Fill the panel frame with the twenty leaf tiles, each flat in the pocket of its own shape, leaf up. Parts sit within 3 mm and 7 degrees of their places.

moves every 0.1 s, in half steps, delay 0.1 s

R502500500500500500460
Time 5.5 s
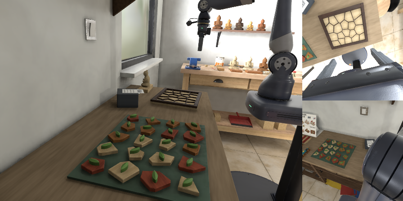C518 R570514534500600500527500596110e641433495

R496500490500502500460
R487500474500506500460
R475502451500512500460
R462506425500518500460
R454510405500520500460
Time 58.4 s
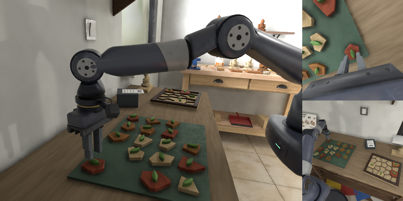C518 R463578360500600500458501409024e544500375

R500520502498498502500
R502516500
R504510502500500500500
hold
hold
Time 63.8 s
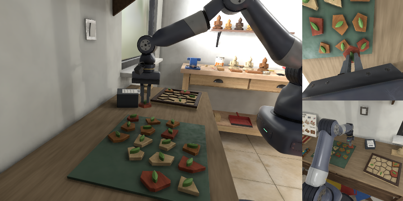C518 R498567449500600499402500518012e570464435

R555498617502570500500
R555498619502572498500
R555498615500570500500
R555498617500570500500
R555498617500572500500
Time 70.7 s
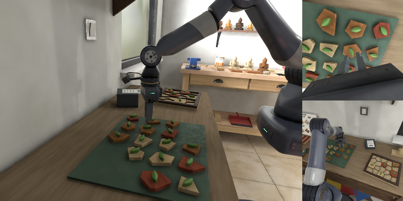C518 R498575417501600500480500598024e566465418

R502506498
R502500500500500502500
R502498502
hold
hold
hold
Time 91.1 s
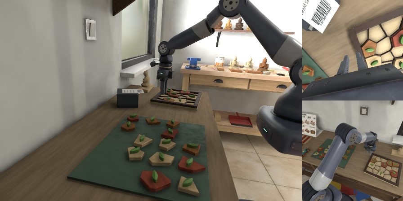C518 R517571493500600501538500593024e577465456

R473498381498470500500
R473498381500470500500
R473498379500470500500
R475498381498470500500
R473498381498470500500
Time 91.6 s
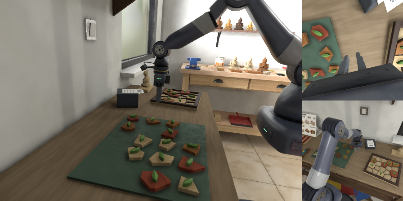C518 R509571460500600501510499599024e573461439

R473498381500470500500
R473498379500470500500
R475498381498470500500
R475498383498470500500
R473500381498470502500
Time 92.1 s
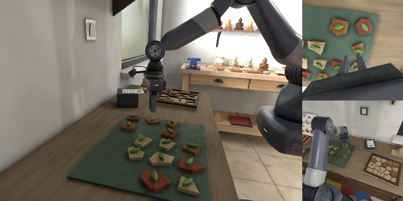C518 R502571427500600501481500598024e569461423

R473498381498470502500
R473498383500470500500
R475500385500472500500
R475502389498472500500
R480508404498476500500
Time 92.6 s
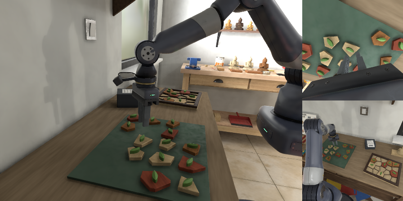C518 R494571394500600501455500589024e565468406

R484516426500482502500
R489522448500486502500
R495522472
R500516490498498500500
hold
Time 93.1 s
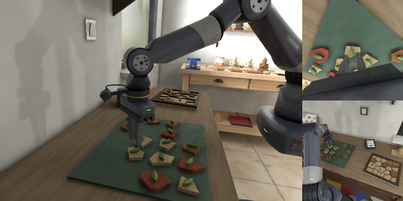C518 R490576376500600501441499581024e561476396

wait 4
R502498500
hold
R502498502
hold
hold
hold
R504508502
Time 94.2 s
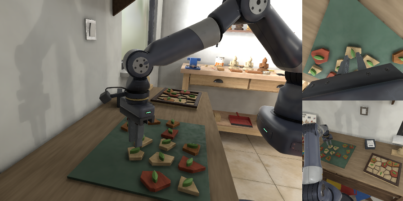C518 R490577376500600500441500581024e561477396

R504518504
R502524504
R502522502
R502516500
R502510500
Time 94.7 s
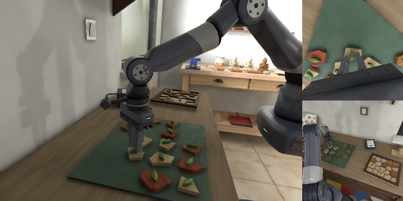C518 R490582376500600500441500581024e560480396

hold
R502500502
hold
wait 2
R502498502500500500476
hold
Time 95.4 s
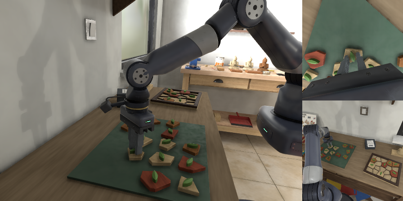C518 R490583376500600500441500581024e559480396

hold
hold
R502498500
hold
R502488500
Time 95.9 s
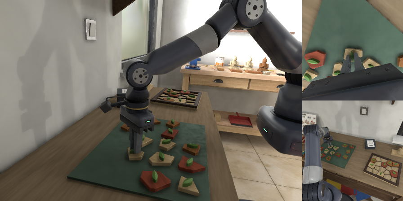C518 R490583376500600500441500581012e559480396

R502470502
R510448518500508500500
R521432546500524500500
R532438575500542500500
R542462601500556500500
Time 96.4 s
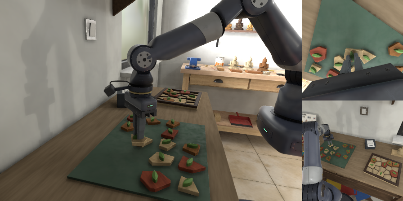C518 R492572382500600500451500587012e563473399

R549486613500562500500
R551494617500564500500
R551496617500564500500
R549498615500564500500
R549500613500564498500
